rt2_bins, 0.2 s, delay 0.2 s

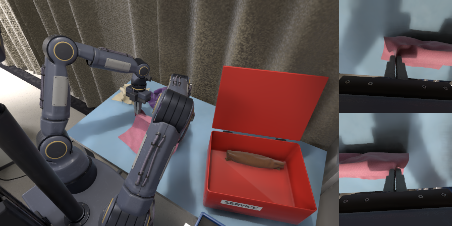R 461 -32 125, -24 -3 -97, 15 -99 0, 2. L 435 161 124, -24 -4 -97, 14 -99 0, 2. Base. Camera -23 -434 868, 53 45 -72, 65 -76 0

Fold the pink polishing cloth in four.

0 131 128 126 129 130 128 255 131 128 126 128 129 128 255 128 128 128
